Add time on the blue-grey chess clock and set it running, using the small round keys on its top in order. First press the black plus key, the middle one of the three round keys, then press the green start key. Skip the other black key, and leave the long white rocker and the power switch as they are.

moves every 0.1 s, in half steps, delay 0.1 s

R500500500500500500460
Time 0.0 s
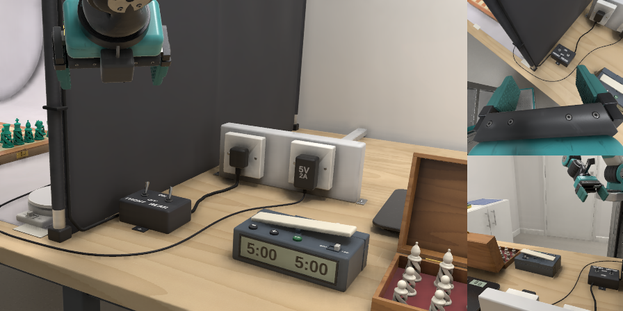C516 R465520408479557580596495528094e453428345

R504504501498498498460
R512510502495498493460
R522520504492496485460
R532528505488492476460
R539536507485490471468
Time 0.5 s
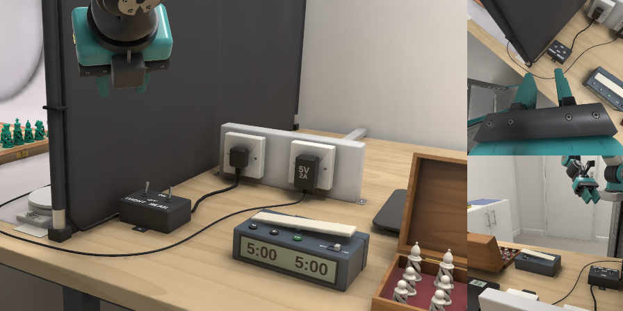C516 R468523409482562577594489531021e454428346

R544538505483488469500
R546540506481488468500
R546538506481490468500
R547540508481488466500
R548540506481488468500
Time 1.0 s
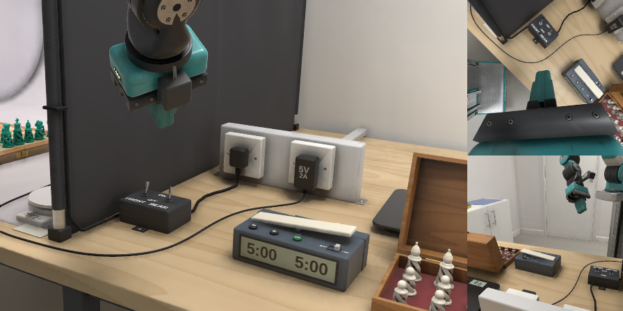C516 R480534411495577564584468545000e455430352

R548538506481490468500
R548538506481488466500
R548538506481488468500
R548536506481488470500
R548536506479488468500
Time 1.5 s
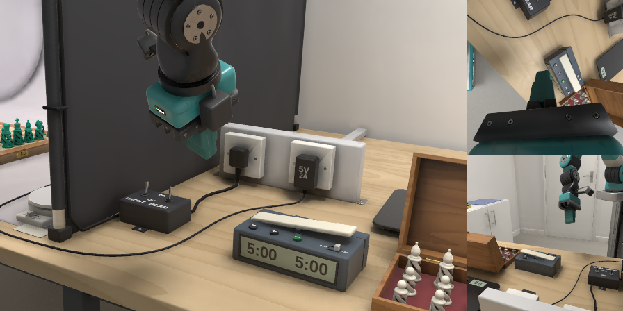C516 R494544412512586550566456560000e457435360

R546536506479488468500
R546534506479490470500
R546534506479490470500
R542530505480490472500
R536526504484490477500
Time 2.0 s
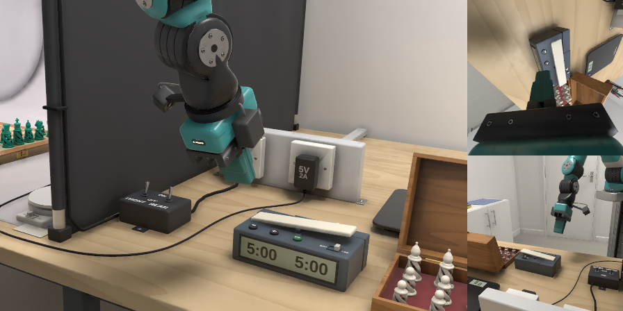C516 R506554414532588535545453576000e458443370

R526520502488494484500
R516512503492496488500
R508506501495498493500
R504502501
hold
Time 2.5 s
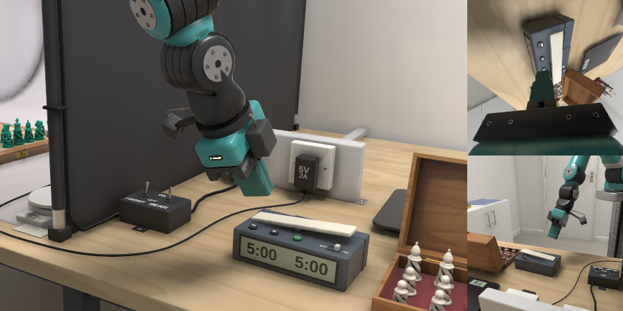C516 R511558415541586529536455582000e459448375

hold
R510502504
R519506507
R529516509
R535522512
R535530512
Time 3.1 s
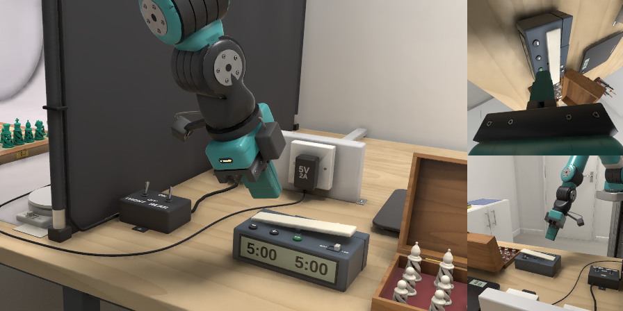C516 R515560416541586529536455582000e462451375

R525536510
R515536507
R506530503
R502526500
R500522500
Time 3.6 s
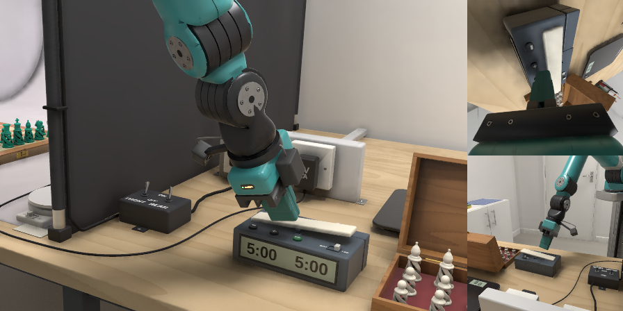C516 R521568418541586529536455582000e467460378

R498520500
R500514500
R500508500
R500504500
R500494500
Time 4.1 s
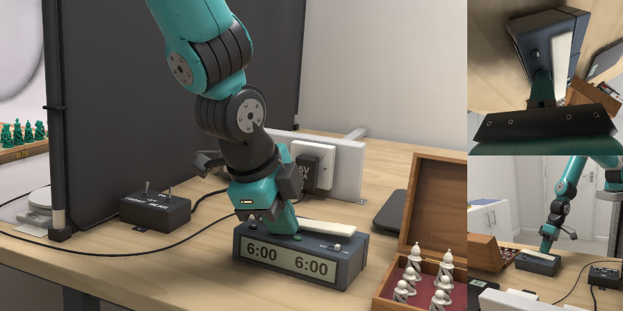C516 R521572418541586529536455582000e468463378

R500484498
R504474490
R511472484
R519476473
R524484467
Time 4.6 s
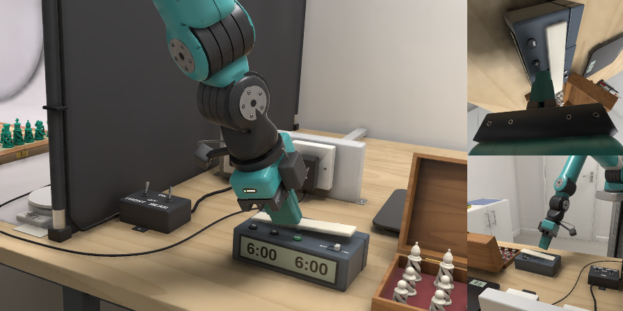C516 R522568416541586529536455582000e467459376

R521494471
R515502484
hold
R502500498
hold
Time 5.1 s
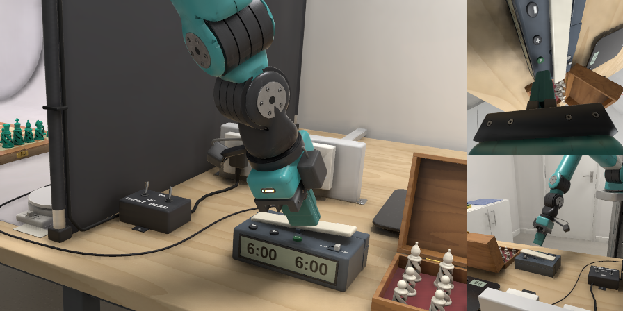C516 R527566411541586529536455582000e470458372

hold
R505502509
R510504516
R510512516
R507520509
R503524505
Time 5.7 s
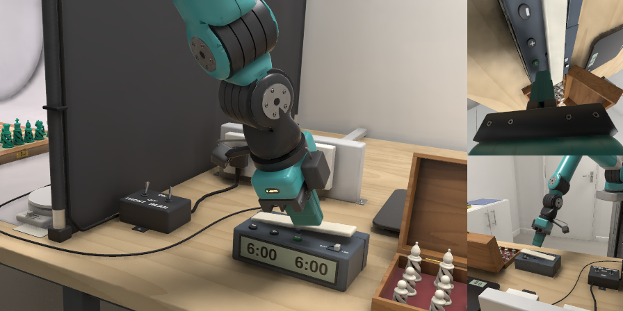C516 R528567413541586529536455582000e470461373

R502522502
R500518500
R500514500
R500508500
R500504500
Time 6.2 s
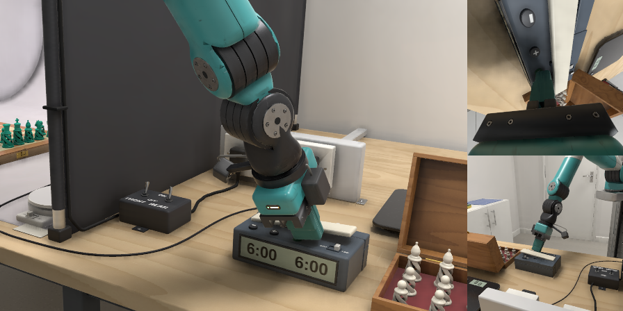C516 R529572414541586529536455582000e472465374

R500496500
R498484498
R495468493
R494458489
R490458484
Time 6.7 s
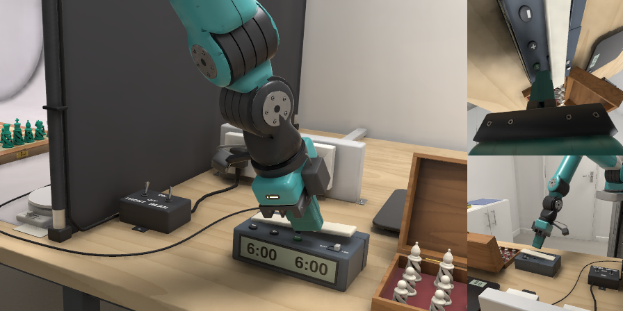C516 R528567413541586529536455582000e471462373

R489462480
R492476487
R497492495
hold
hold
R493490495500500500540
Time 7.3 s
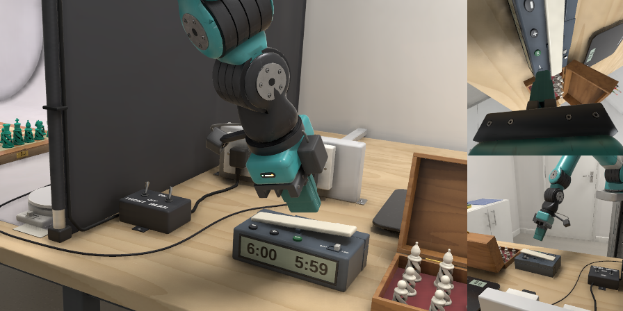C516 R526561409541586529536455582000e468454370

R482476489500500500540
R471460481500500500540
R464452476500500500540
R460448473500500500540
R462452475500500500534
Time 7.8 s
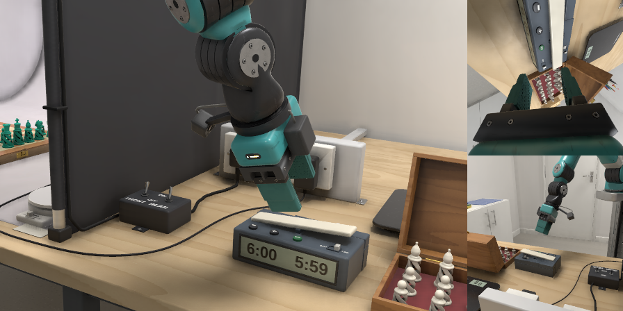C516 R521553406541586529536455582061e463446367

R471464481
R482476489
R491488494
hold
hold
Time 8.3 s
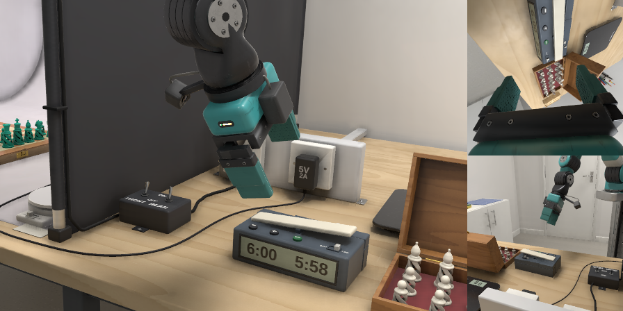C516 R514545401541586530536455582094e457437363

hold
hold
hold
hold
hold
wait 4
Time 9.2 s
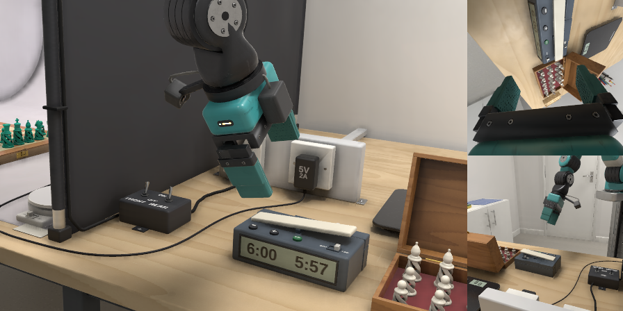C516 R514545401541586529536455582094e457437363

hold
hold
hold
hold
hold
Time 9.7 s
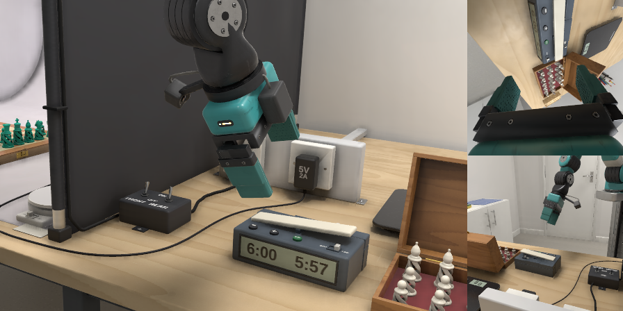C516 R514545401541586529536455582094e457437363

done
